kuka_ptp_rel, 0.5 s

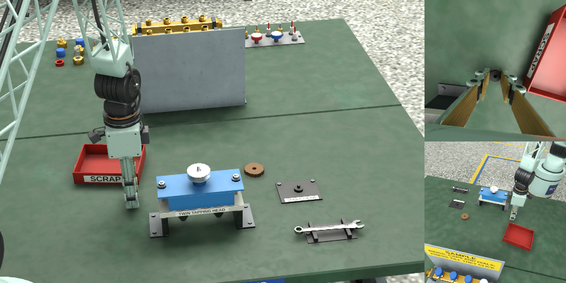R joints 65 42 127 0 11 -117, 282 -550 25, 0 0 -100, 79 -62 0, 29. Torso joints 156. Base. Camera -879 233 1137, 60 -56 -57, -69 -72 -3

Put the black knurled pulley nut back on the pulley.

PTP_REL {A1 0.10, A2 -2.77, A3 0.04, A4 -0.06, A5 2.68, A6 -2.05}
GRIP(0.0)
